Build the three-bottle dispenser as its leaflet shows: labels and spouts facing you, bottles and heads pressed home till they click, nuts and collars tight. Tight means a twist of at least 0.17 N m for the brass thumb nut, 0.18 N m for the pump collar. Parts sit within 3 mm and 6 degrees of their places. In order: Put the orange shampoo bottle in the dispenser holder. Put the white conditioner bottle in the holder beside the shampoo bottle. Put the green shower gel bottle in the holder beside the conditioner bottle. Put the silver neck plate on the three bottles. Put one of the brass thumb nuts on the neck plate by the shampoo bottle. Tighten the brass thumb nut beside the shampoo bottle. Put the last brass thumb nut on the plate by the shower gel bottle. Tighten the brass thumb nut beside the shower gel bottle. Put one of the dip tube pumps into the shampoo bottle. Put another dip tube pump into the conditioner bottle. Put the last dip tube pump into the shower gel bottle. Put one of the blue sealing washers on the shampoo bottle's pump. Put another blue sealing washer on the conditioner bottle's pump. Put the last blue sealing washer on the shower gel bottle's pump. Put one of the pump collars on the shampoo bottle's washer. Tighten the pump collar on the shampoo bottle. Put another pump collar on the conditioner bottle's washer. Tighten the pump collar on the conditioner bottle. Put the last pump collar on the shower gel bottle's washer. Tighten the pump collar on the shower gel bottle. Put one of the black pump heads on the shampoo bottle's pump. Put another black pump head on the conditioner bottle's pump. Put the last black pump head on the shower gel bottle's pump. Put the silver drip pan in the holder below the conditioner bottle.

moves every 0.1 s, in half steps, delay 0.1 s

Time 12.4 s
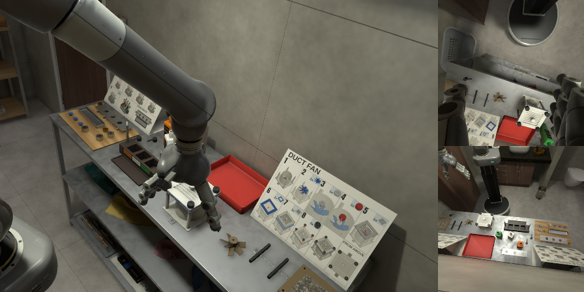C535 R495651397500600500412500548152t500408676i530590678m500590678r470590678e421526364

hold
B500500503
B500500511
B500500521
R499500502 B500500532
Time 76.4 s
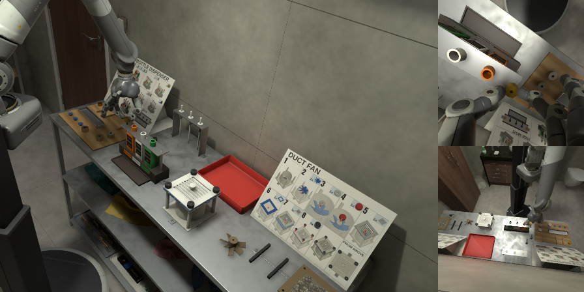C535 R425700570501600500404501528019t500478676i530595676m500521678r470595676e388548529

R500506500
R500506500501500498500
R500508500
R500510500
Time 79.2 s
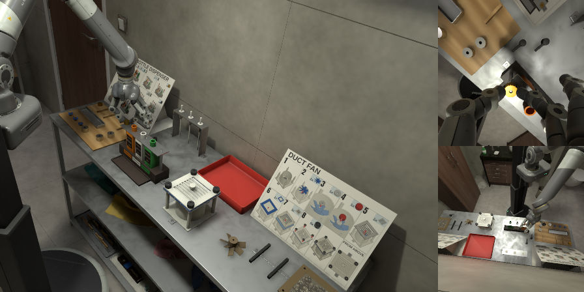C535 R425703570500600500599501483018t500478676i530595676m500520678r470595676e360561556

R504500498498536499500t500508497m500490497
Rm500491497
Rm500492497
Rt500507497m500493497
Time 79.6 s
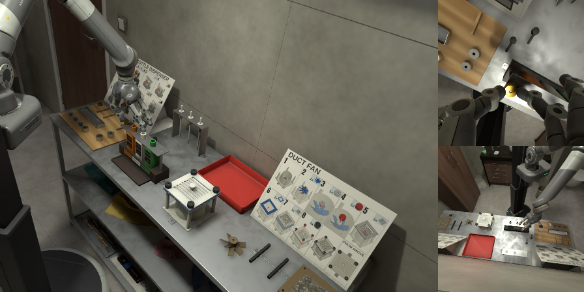C535 R425703570500600500594500467018t500478676i530595676m500520678r470595676e358563557

Rt500506498m500495498
R503500500500492500500t500502499m500498499
R503498500500480500500t500499500m500501500
R503496500500460500500t500498500m500502500
R503496500500440500500t500497500m500503500
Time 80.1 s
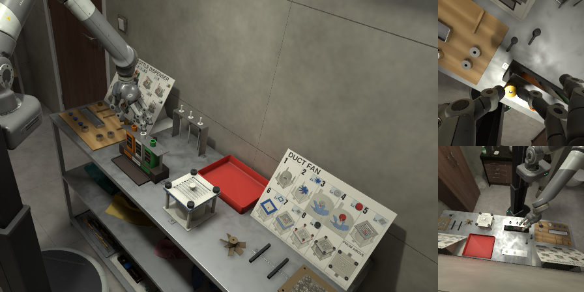C535 R425703571500600500598500482022t500476676i530595676m500521678r470595676e359561556

R501498498500418500500t500496500m500504500
R500498500500402500500t500496500i500515492m500504500r500514493
R500498500500394500500i500517491r500517491
R499500502500394500500t500499500i500517490r500521488
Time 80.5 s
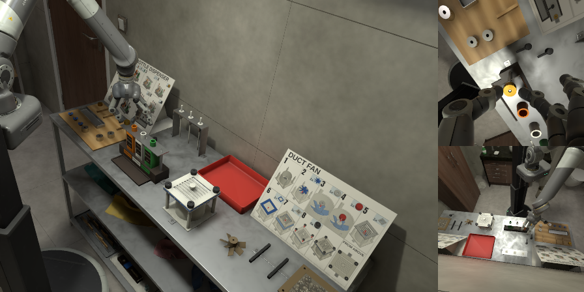C535 R425702571500600500591500542029t500472676i530602673m500525678r470601673e368556549

R499500502500394500500i500516489r500517488
R500500500500394500500i500513490r500513490e531486474
R500498500500394500500i500510492r500506495
R498500499500394500500
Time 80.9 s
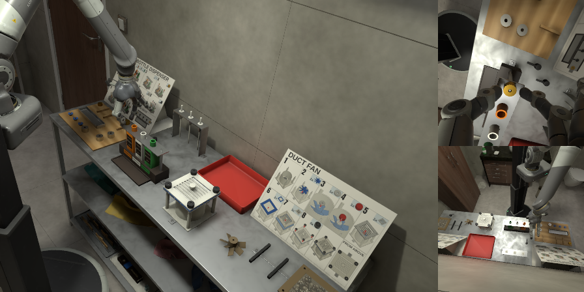C535 R425702571500600500521500598031t500472676i530621660m500526678r470621661e375552543

R498500499500394500500i500504497r500504496
R498500499500394500500i500502498
R500500500500396500500r500502498
R500498500500396500500r500504496
